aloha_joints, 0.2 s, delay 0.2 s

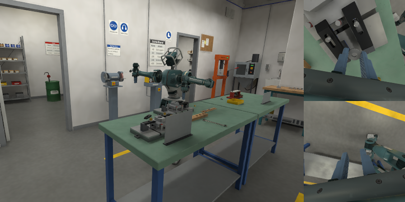R joints 120 84 -93 122 -72 110 118, 317 -362 222, 0 0 -100, -97 -24 0, 26. L joints 76 73 -66 117 -89 101 -12, 386 330 126, 0 -1 -100, -82 -57 0, 26. Torso joints 399. Base. Camera 2041 1040 502, -81 -54 -23, -56 83 3
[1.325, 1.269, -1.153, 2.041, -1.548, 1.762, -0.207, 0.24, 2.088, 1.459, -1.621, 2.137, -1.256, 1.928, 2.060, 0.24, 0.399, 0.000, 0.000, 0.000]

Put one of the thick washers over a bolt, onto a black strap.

[1.360, 1.120, -1.166, 1.950, -1.575, 1.792, -0.238, 0.00, 2.088, 1.459, -1.621, 2.137, -1.255, 1.927, 2.061, 0.24, 0.400, 0.000, 0.000, 0.000]
